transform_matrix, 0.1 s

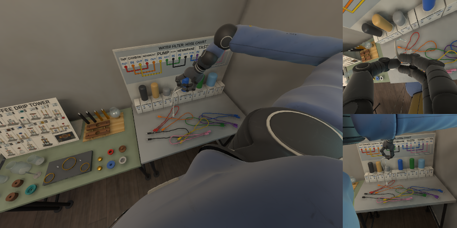R 583 -459 404, 44 18 -88, -55 -72 -42, 0, tips 0 -10 160, 15 5 160, -15 6 161. Base. Head -34 52. Camera 116 -53 904, 51 -35 -79, -57 -82 0
matrix: 0.711 -0.546 0.443 0.583 -0.668 -0.722 0.181 -0.459 0.221 -0.425 -0.878 0.404; gripper: 0.000; thumb: 0.000 -0.010 0.160; index: 0.015 0.005 0.160; middle: -0.015 0.006 0.161
base: 0.000 0.000 0.000
head: -0.601 0.901

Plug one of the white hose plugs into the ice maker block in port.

matrix: 0.711 -0.546 0.444 0.583 -0.668 -0.722 0.182 -0.459 0.221 -0.426 -0.877 0.404; thumb: 0.000 0.005 0.149; index: 0.015 -0.007 0.153; middle: -0.015 -0.007 0.153
